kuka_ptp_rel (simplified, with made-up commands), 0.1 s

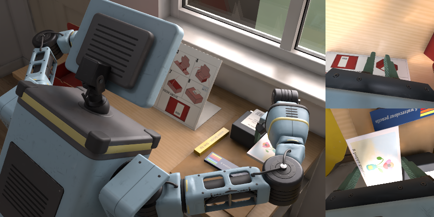R joints 133 49 -96 81 96 -92 33, 595 -342 105, 0 0 -100, 0 100 0, 104. L joints 134 52 -85 114 98 -97 56, 482 236 152, 6 -1 -100, 11 99 0, 24. Torso joints 306. Base. Camera -301 -654 1009, 57 52 -64, 67 -74 0

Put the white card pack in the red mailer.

R: PTP_REL {A1 0.90, A2 -0.34, A3 0.56, A4 0.56, A5 0.51, A6 -1.22, A7 3.98}
R: GRIP(101.7)
